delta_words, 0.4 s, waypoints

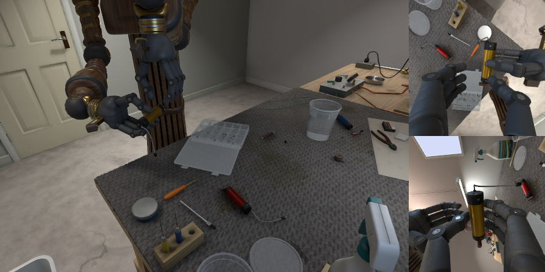R -159 280 553, 94 0 -34, 0 100 0, 22, tips 0 -20 144, 23 19 146, 0 19 146, -23 19 146. L -121 225 568, -1 99 -12, -94 3 34, 40, tips 0 30 145, 23 -28 147, 0 -28 147, -23 -28 147. Camera 543, -2 53 85, 100 4 0

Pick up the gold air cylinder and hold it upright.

R right 0 close 15t500530485i500482492m500482493r500482493 L right 22 up 15 near 8 tipnear 2 open 1t500500500i500500500m500500500r500500500
